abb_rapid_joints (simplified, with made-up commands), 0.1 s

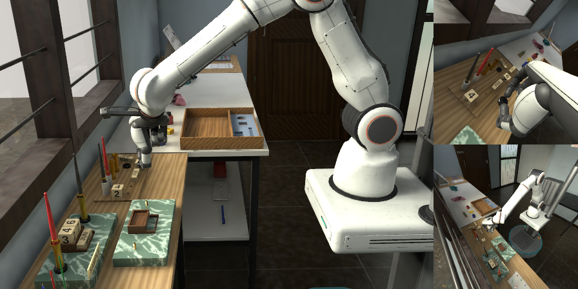R joints 0 24 104 147 -61 -57, 650 -125 102, 2 -3 -100, 27 -96 3, 9, tips 24 45 155, 26 86 158, 9 64 89, -14 61 79, -31 59 72. Torso joints 478. Base. Camera 458 903 592, -2 -92 -39, -100 2 -1
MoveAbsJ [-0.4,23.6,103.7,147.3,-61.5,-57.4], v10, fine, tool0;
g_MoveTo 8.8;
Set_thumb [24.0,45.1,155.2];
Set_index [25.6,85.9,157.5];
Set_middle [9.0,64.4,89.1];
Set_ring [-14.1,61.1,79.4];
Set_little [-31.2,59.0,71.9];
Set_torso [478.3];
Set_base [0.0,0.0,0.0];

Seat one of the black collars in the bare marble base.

MoveAbsJ [-5.0,18.9,108.6,148.1,-61.7,-57.5], v300, fine, tool0;
g_MoveTo 0.0;
Set_thumb [25.0,53.1,151.9];
Set_index [26.1,77.7,153.9];
Set_middle [9.0,64.0,89.4];
Set_ring [-14.5,60.7,79.4];
Set_little [-30.6,58.6,72.4];
